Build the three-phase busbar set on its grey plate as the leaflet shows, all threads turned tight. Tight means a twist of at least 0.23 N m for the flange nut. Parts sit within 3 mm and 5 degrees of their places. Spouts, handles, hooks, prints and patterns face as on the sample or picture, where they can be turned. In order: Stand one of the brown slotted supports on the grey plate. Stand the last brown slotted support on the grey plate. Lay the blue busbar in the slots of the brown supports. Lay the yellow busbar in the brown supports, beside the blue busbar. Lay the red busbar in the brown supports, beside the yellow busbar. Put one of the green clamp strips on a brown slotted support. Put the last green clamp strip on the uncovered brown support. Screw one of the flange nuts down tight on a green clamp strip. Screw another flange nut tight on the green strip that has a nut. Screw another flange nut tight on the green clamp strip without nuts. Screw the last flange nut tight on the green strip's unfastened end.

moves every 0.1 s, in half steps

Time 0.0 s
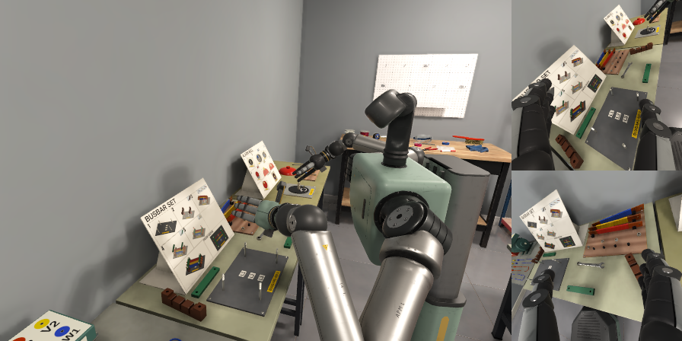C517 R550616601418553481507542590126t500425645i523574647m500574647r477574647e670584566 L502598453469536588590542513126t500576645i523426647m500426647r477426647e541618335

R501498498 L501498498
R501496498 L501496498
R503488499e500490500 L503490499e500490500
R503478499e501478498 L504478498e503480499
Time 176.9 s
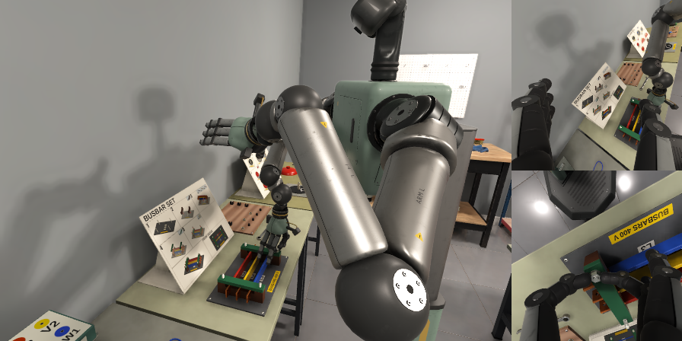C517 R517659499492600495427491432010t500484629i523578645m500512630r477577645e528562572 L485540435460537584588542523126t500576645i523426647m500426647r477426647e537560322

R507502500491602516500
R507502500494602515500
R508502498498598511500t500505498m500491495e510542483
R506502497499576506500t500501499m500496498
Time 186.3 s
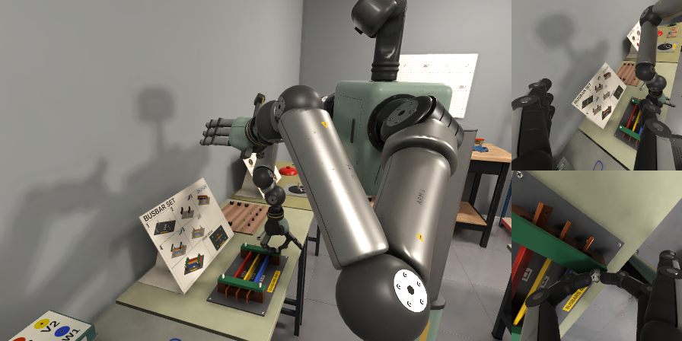C517 R518659499506600502597494525010t500484629i523592638m500512630r477591639e515557564 L485540434460536584588542523126t500576645i523426647m500426647r477426647e537560322

R502500501502608501500r500494503e521504519
R502500501502610501500i500497502r500495503
R503500502502610501500i500497502r500496503
R503500502502610501500m500490495r500495503
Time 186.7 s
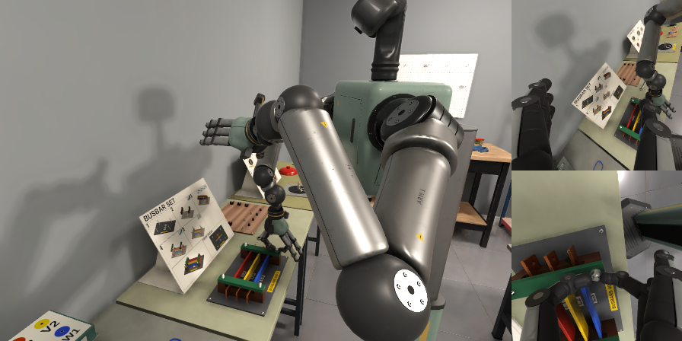C517 R518659499505600497584495447010t500484629i523587641m500511630r477586642e520558568 L485540434460536584588542523126t500576645i523426647m500426647r477426647e537560322

R504500500500606500500r500497501e520504514
R504500500500608500500r500501499
R504500500502608501500r500501499
R504500500502608501500r500498501
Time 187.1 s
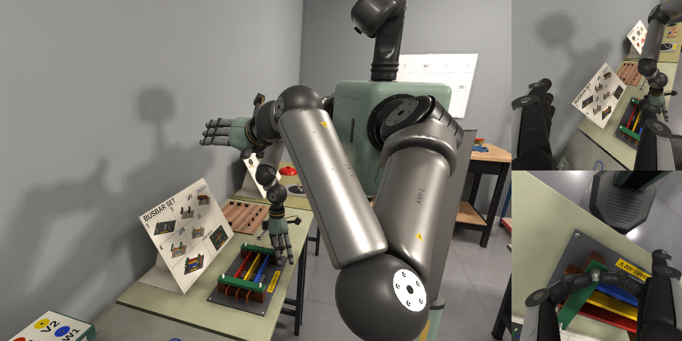C517 R518659499501600494520494402010t500484629i523586642m500511630r477584642e525560571 L485540435460537584588542523126t500576645i523426647m500426647r477426647e537560322

R504500500502608501500e513508505
R504500500500606500500
R505502499499606502500
R507502500493608508500
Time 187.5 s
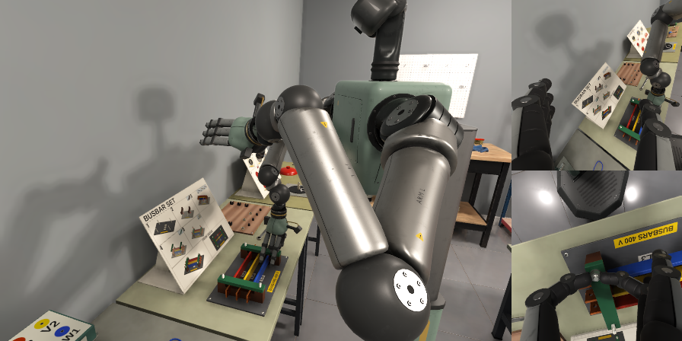C517 R517659499496600495443493418010t500484629i523586642m500512630r477581644e528562572 L485540435460537584588542523126t500576645i523426647m500426647r477426647e537560322

R507500500490608513500e535508520
R507500500494608515500
R506502497497606512500m500490495r500499500
R506502497499586509500t500503498m500495498e510542478
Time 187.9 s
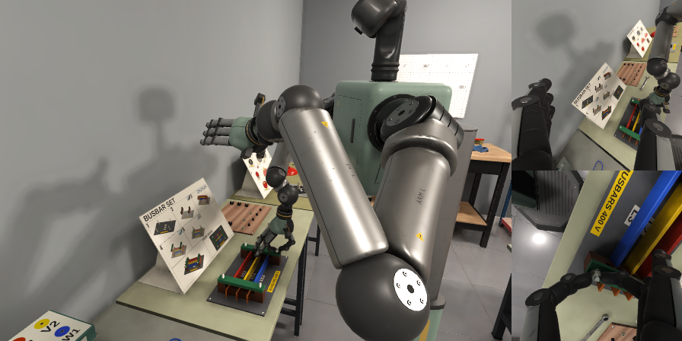C517 R517659499483598498403483485010t500485628i523586642m500512630r477580644e533566573 L485540435460537584588542523126t500576645i523426647m500426647r477426647e537560322

R505500496500558504500t500499500m500499500r500501500
R504500498499524502500m500500499r500501500
R503500499500488500500t500498501m500500499
R504498500501452498500t500498500m500501499e502478517
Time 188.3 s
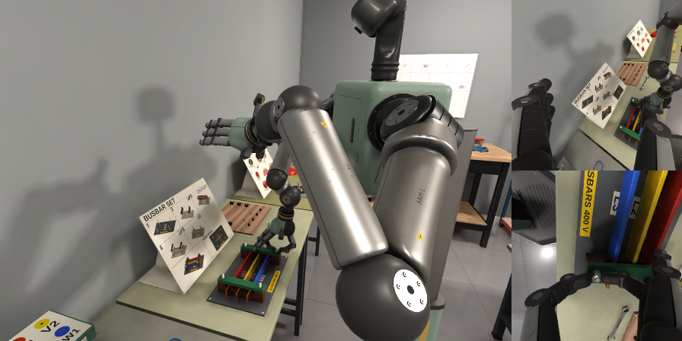C517 R517659499481598501402481506012t500484628i523586642m500514630r477581644e535569571 L485540434460536584588542523126t500576645i523426647m500426647r477426647e537560322

R504498500500424496500t500497500m500501500
R503498499501406491500t500494500i500502499m500506500r500502499
R500498500505398484500t500496500i500509494m500506500r500511493e473478498
R498498499506396485500i500512491m500506500r500516490
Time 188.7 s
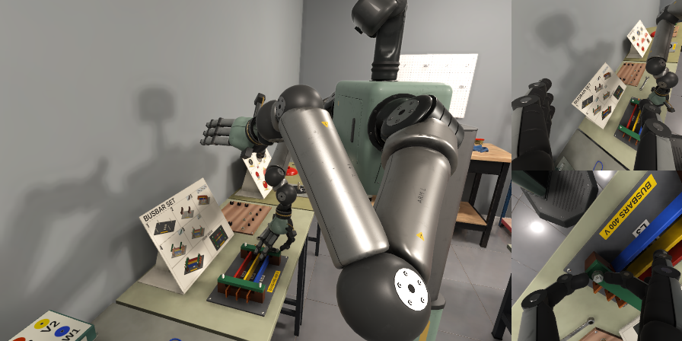C517 R518659499490599494417488445020t500480629i523588640m500518630r477583643e533564574 L485540435460537584587542523126t500576645i523426647m500426647r477426647e537560322

R498500499506396490500m500502500r500516489
R503500499505398496500i500505496r500511492
R503498499501400498500m500499500r500506495e479490492
R502498501498398499500i500505496
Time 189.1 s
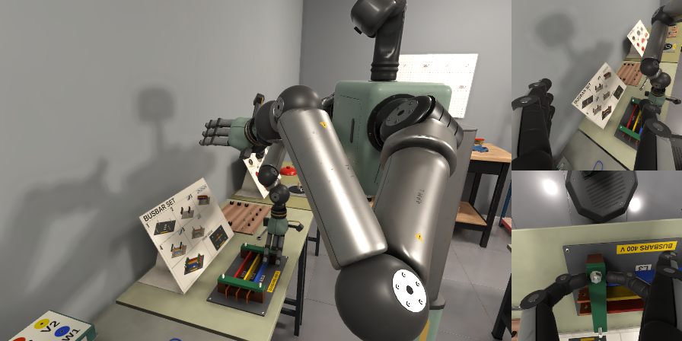C517 R518659499499600494479494402024t500479628i523594636m500520630r477599633e528562572 L485540434460537584588542523126t500576645i523426647m500426647r477426647e537560322

R502500501497398501500i500504497r500504497
R502500501498398499500i500504497
R502498501500400500500i500504497e476490486
R502498501500398500500i500504496r500502498
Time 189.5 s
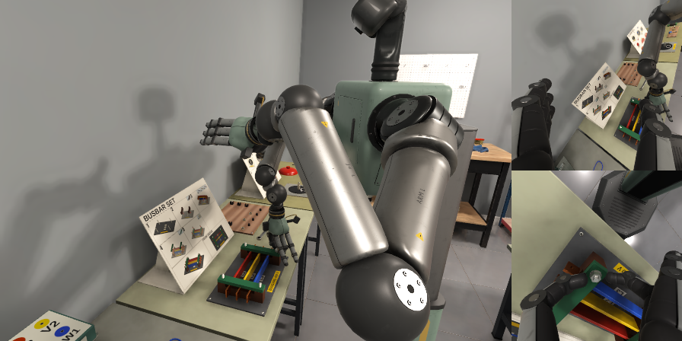C517 R518659499503600495553494415023t500479628i523598633m500520630r477601631e524560570 L485540435460537584588542523126t500576645i523426647m500426647r477426647e537560322

R500500500498398499500i500504496
R500500500498398499500e469486482
R502498501498398499500i500502498
R502498501498398499500
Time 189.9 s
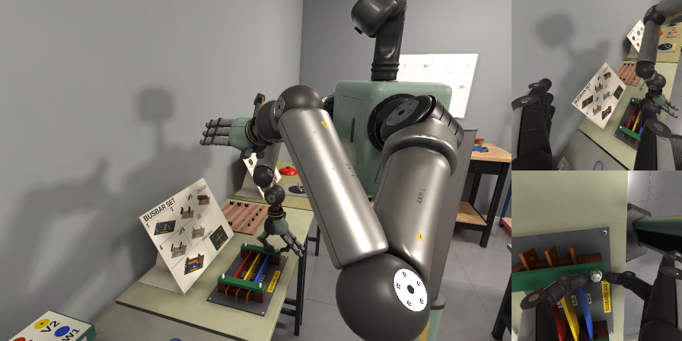C517 R518659499506600499597494476023t500479628i523598633m500520630r477601631e518558567 L485540435460537584588542523126t500576645i523426647m500426647r477426647e537560322

R502500501498400499500i500505496
R502500501497400501500e475490479
R502498501497398501500
R501498498498396499500t500503500m500497500r500502498
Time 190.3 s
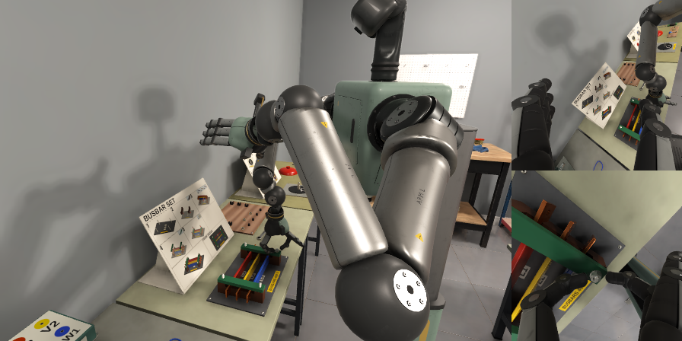C517 R518660499505600503587494549023t500479628i523601631m500520630r477601631e514556563 L485540435460537584588542523126t500576645i523426647m500426647r477426647e537560322

R501498498500396500500t500505500m500495500
R502500501500414500500
R502500501500442500500m500495500
R502498501500466500500t500503500m500495500
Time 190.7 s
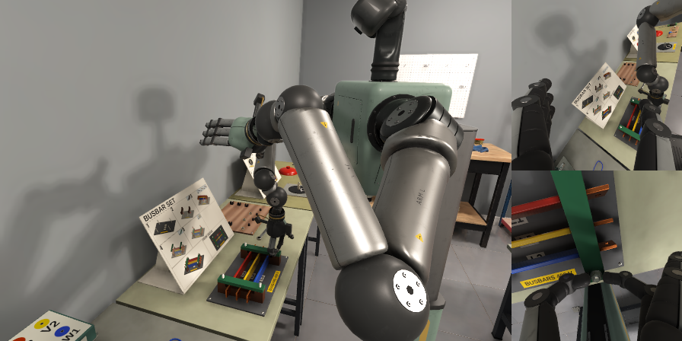C517 R518660499502600506542493591014t500483628i523601630m500515630r477600631e511555560 L485540434460536584588542523126t500576645i523426647m500426647r477426647e537560322

R502498501498486499500t500503500
Rt500503500m500497500
Rt500500499
Rt500502498i500499500m500494497r500501499
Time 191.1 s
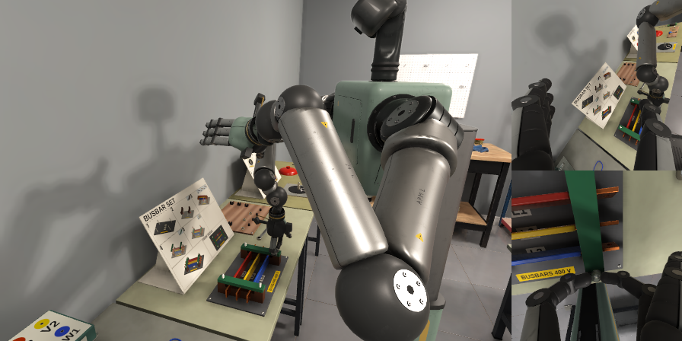C517 R518659499503600506536494593011t500484629i523601630m500513631r477600631e511555560 L485540434460536584588542523126t500576645i523426647m500426647r477426647e537560322

R503500499502508501500t500505496i500496503m500490494r500497502
R505500499501522503500i500493506m500490494r500494505
R505500499499546502500t500507497i500494505m500489495r500493505
R505498499500576500500i500495503r500495504e509504505
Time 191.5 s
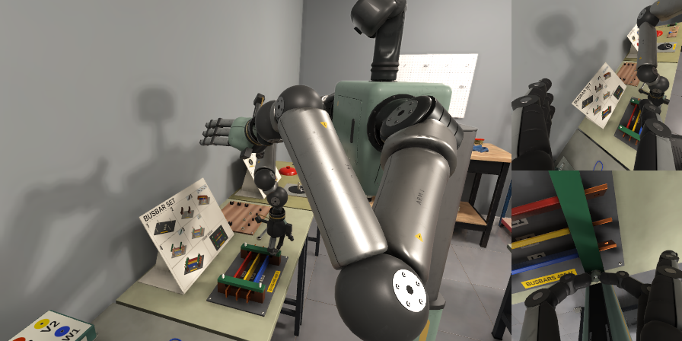C517 R518660499502600505552494585010t500484628i523594637m500511630r477594637e512555561 L485540435460537584588542523126t500576645i523426647m500426647r477426647e537560322

R505498499502596501500i500496503
R505500499502602501500t500507496r500495503
R505500499500602500500i500495503r500497502
R505500499500604500500i500498501
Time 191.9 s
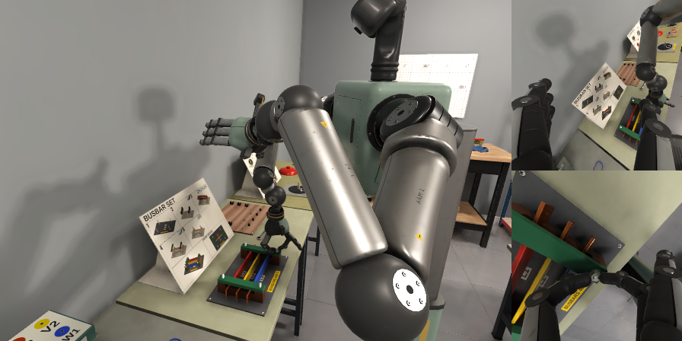C517 R518659499505600502596495528009t500484629i523590640m500511630r477588640e515557564 L485540435460537584588542523126t500576645i523426647m500426647r477426647e537560322

R505500499502602501500r500497502e516506512
R505500499502604501500i500498501r500498501
R505502499500604500500i500496502m500491495
R505502499500604500500
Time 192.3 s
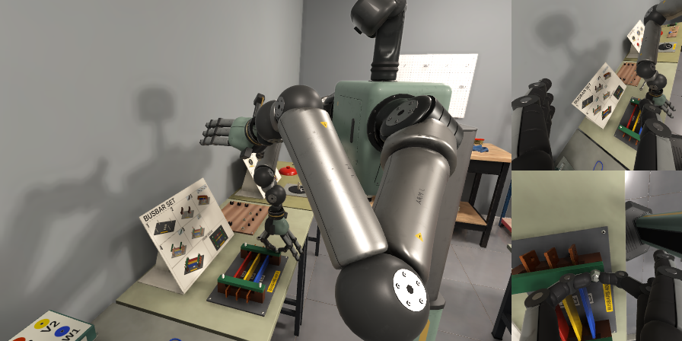C517 R518659499504600497589495454009t500483629i523586641m500510630r477586642e520558568 L485540435460537584588542523126t500576645i523426647m500426647r477426647e537560322

R505502499500604500500i500496502r500498501e518504513
R505502499500602500500i500496502r500497501
R505502499501602498500
R505502499501602498500i500497501r500497501
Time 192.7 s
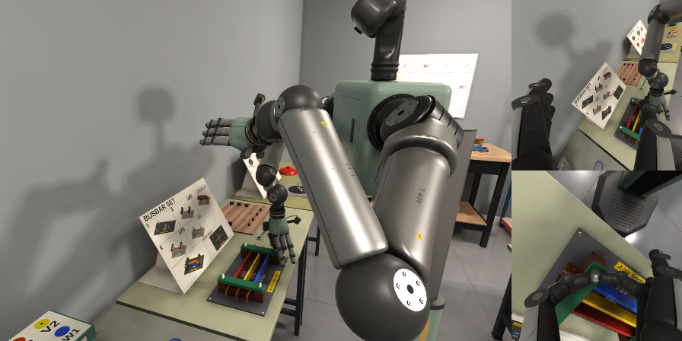C517 R518660499501600494531494405009t500483629i523582644m500510630r477583643e524560571 L485540435460537584588542523126t500576645i523426647m500426647r477426647e537560322

R505502499502600501500i500497501r500496502
R505500499502604501500r500495502
R505500499499602502500e511508504
R507502500496602502500
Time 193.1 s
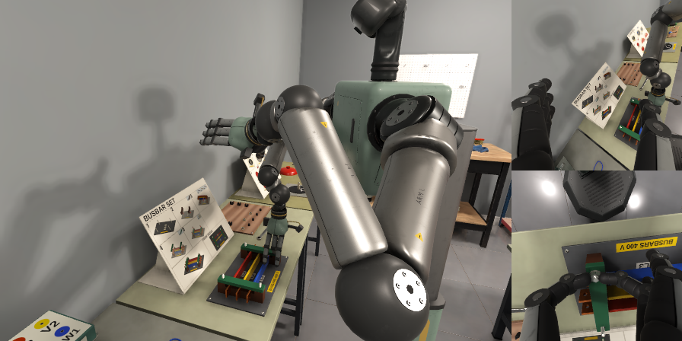C517 R518660499496600495457494410009t500483629i523579645m500510630r477579645e528562572 L485540435460537584588542523126t500576645i523426647m500426647r477426647e537560322

R507502500494602506500
R508502498490604513500
R510502499493602517500
R509500501497602512500
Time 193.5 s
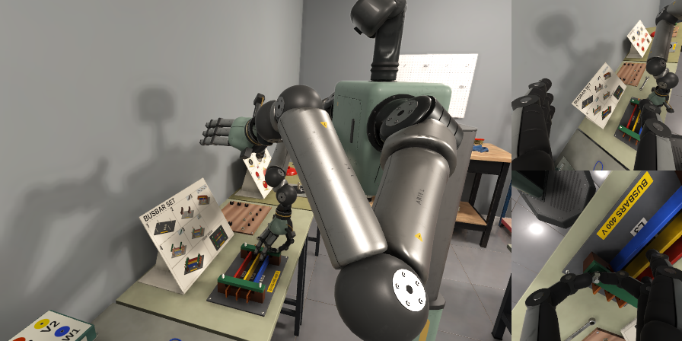C517 R518660499484599495408484465009t500485628i523579645m500512630r477578645e534565574 L485540435460537584588542523126t500576645i523426647m500426647r477426647e537560322

R507500500498588508500t500503498i500499500m500494497e509538477
R508500498500562504500t500499500i500501500m500499500
R508500498500526500500t500498500i500501500
R507498500500490500500t500497500m500499499
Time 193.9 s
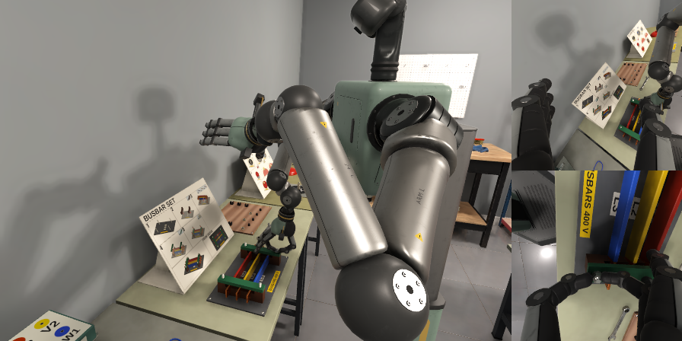C517 R517660499481598502402480510011t500485628i523580644m500514631r477578645e535571571 L485540434460537584588542523126t500576645i523426647m500426647r477426647e537560322

R506498501501454498500i500499500m500499499e503478518
R506500501501424494500t500497500m500500499
R503500502502404489500t500495500i500501499m500503499r500502499e492464518
R502500501504396486500i500512493m500505499r500512494
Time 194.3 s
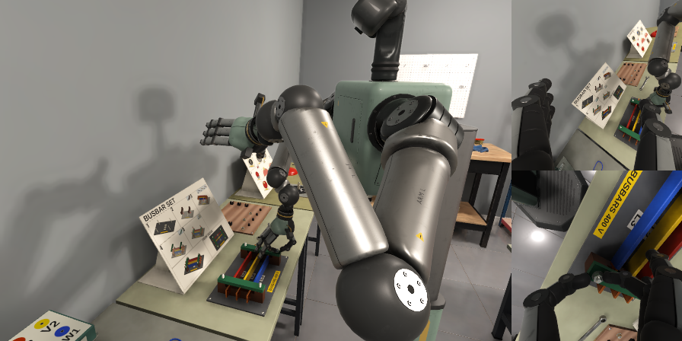C517 R518660499486599495409485461016t500482628i523579645m500516631r477578645e535565574 L485540435460537584588542523126t500576645i523426647m500426647r477426647e537560322

R501498498508394486500i500514492m500505499r500517491
R501498498508394491500i500518489r500514492
R500498500505392496500i500514491m500501500r500513491
R502500501501390498500t500500501i500510493r500510492e479486492
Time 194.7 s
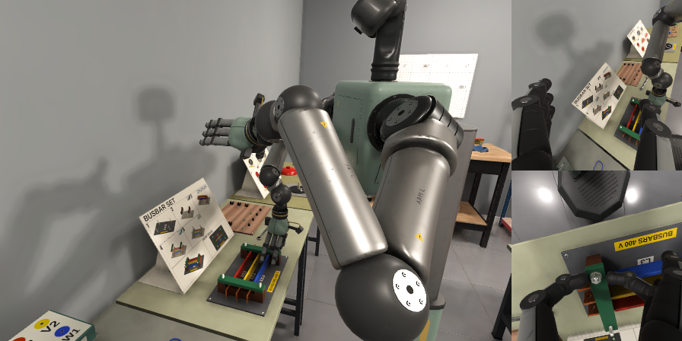C517 R518660498497600494464494407024t500479628i523597634m500520630r477594636e529563572 L485540434460537584588542523126t500576645i523426647m500426647r477426647e537560322

R502500501498392499500i500505496
R502498501498392499500i500502498
R503498499498394499500r500502498
R500500500500392500500i500501499
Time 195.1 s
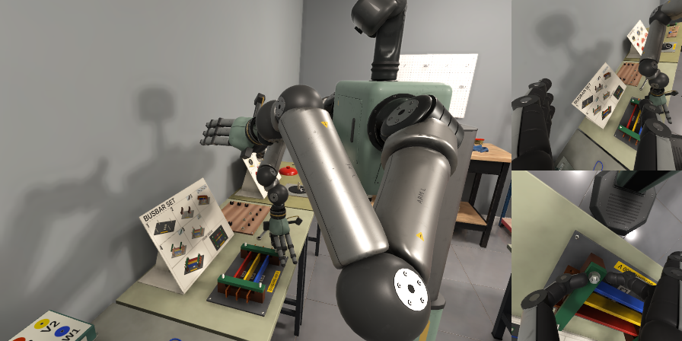C517 R519660498502600494542494410023t500479629i523601631m500520630r477602630e525561571 L485540435460537584588542523126t500576645i523426647m500426647r477426647e537560322

R500500500500390500500i500503497e472492484
R502498501498392499500e467484481
R502498501498394499500
R502500501500394500500e470490480
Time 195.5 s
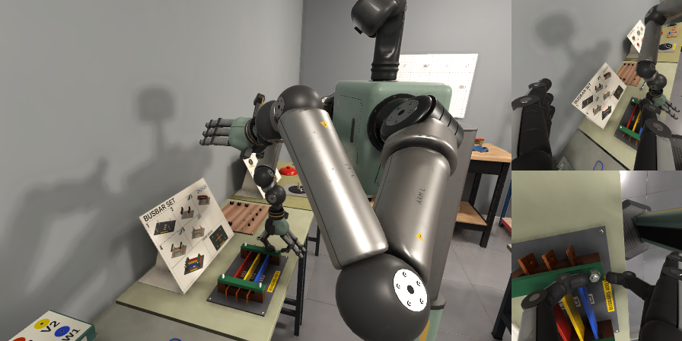C517 R518660499505600498595494469023t500479629i523600631m500520630r477602629e519558567 L485540434460537584588542523126t500576645i523426647m500426647r477426647e537560322

R503500502500392500500
R502498501498392499500
R500498500498390499500t500503500i500502498m500498501
R502500501498394499500t500505500m500496501e477490480
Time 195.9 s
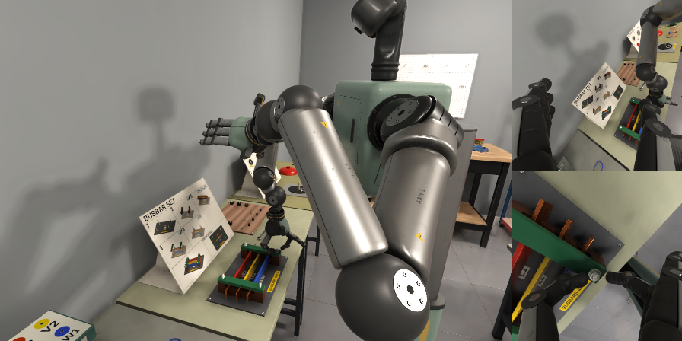C517 R519660499505600503588494548023t500479629i523600631m500520630r477602629e514557563 L485540435460537584588542523126t500576645i523426647m500426647r477426647e537560322

R500500500500406500500m500495500
R501498498500430500500t500504500m500495500
R503498499500458500500t500503500m500495500
Rt500503500m500495500
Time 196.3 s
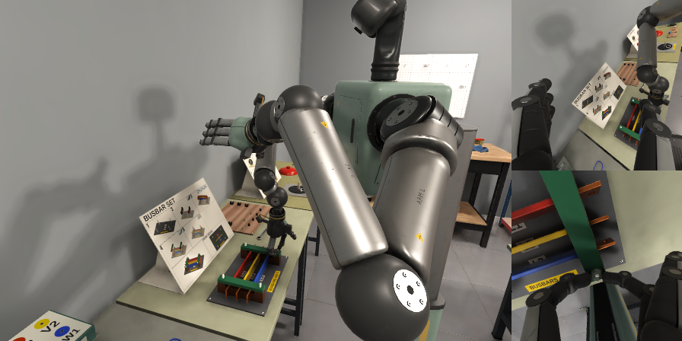C517 R518660499503600506551494586013t500484629i523600632m500514631r477602629e511556560 L485540434460536584588542523126t500576645i523426647m500426647r477426647e537560322

R502500501500496500500t500503500
Rt500500498m500497498
Rt500503497i500500499m500493495r500496504
R502500501500506500500t500505496i500497503m500489493r500494505
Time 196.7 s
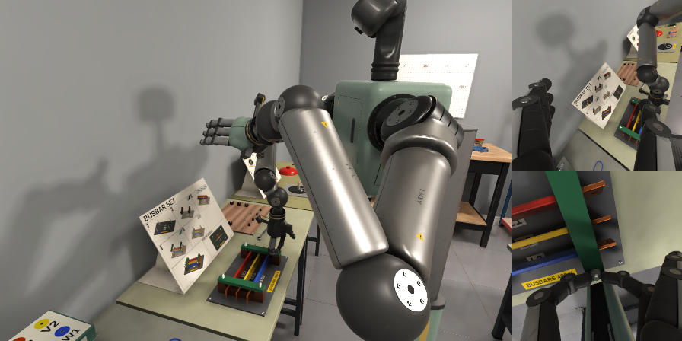C517 R519660499503600506549494587011t500484629i523599632m500513631r477602630e511556560 L485540435460537584588542523126t500576645i523426647m500426647r477426647e537560322

R502498501498520499500i500494505r500494505
R501498503498544499500t500507497i500494504m500488494r500494505
R501498503500576500500t500507496i500494504r500494505
R502498501502600501500i500495503r500493505
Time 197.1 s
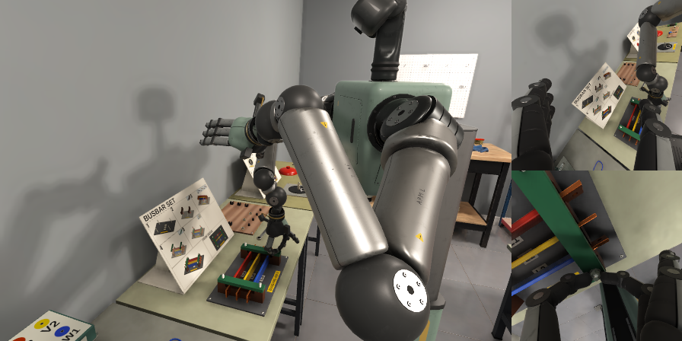C517 R519660499505600503574494567010t500484629i523592638m500512631r477595635e513556563 L485540434460536584588542523126t500576645i523426647m500426647r477426647e537560322

R502498501502608501500t500506497i500494504m500491495e518504517
R501498503502608501500t500504497m500493496r500498501
R502498504502608501500t500503498i500497501m500495497r500499500
R502498504503610499500i500502498
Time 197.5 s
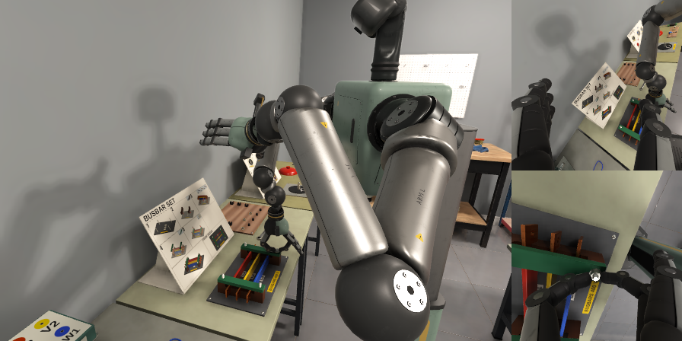C517 R518660499506600499600494492010t500484629i523586641m500512631r477590639e518558566 L485540434460536584588542523126t500576645i523426647m500426647r477426647e537560322

R502500504503608499500e519504515
R505500503502610501500r500501499
R505500503502608501500i500503498r500502499
R507500504500608500500
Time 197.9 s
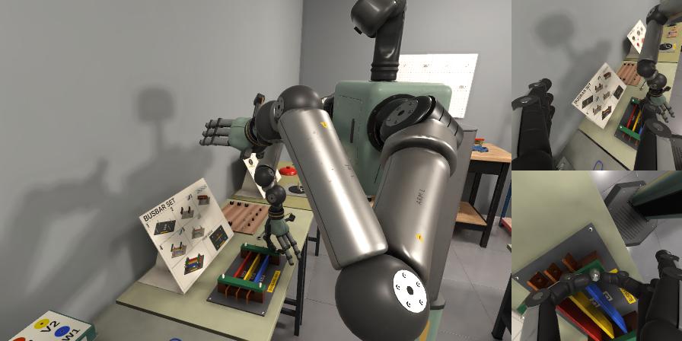C517 R518660498503600495562494422010t500484629i523589639m500512631r477590639e523559570 L485540434460536584588542523126t500576645i523426647m500426647r477426647e537560322

R507500504500606500500e520502514
R508500502501608498500
R508500502503608499500
R509500501502608501500
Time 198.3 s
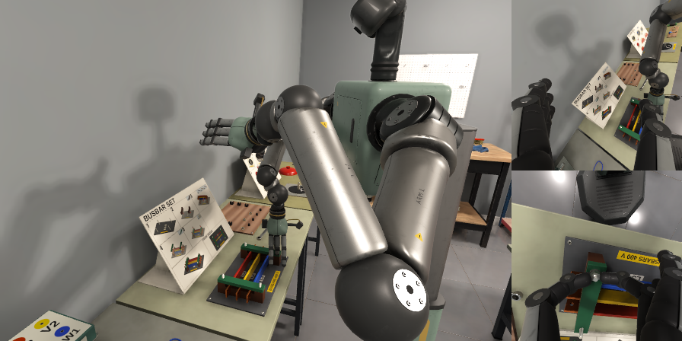C517 R517660499499600494487494401010t500484629i523591638m500512631r477591638e527561572 L485540435460537584588542523126t500576645i523426647m500426647r477426647e537560322

R509500501500608500500
R509500501496608502500e522510510
R509500501492608509500e531506518
R510500499491608516500e533510514
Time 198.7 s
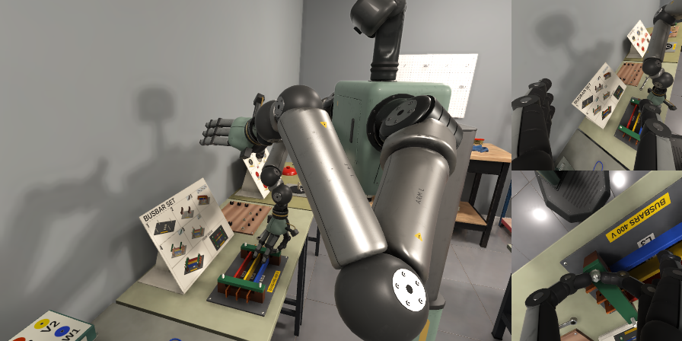C517 R517660499491599494420489441011t500484629i523591638m500513631r477591638e532563574 L485540435460537584588542523126t500576645i523426647m500426647r477426647e537560322

R510500499494608515500e523524497
R509500496497598510500t500502499m500496498e515542481
R508500493500572504500t500499500m500499500e506544473
R506502494501538503500m500501500
